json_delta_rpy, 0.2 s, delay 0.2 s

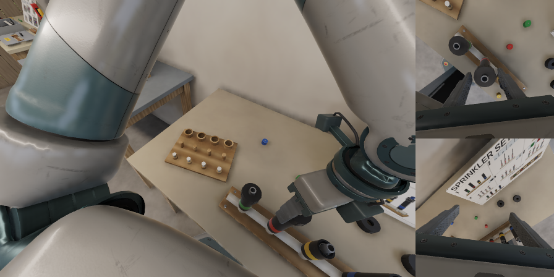R 603 -349 418, 0 0 -100, -83 -55 0, 128. L 298 -95 204, 0 0 -100, 67 -74 0, 66. Base. Camera 123 34 568, 56 31 -77, 48 -88 0

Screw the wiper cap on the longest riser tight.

{"left": {"position": {"x": -0.2, "y": 0.6, "z": 0.4}, "rotation": {"roll": 0.2, "pitch": 0.0, "yaw": 0.3}}}
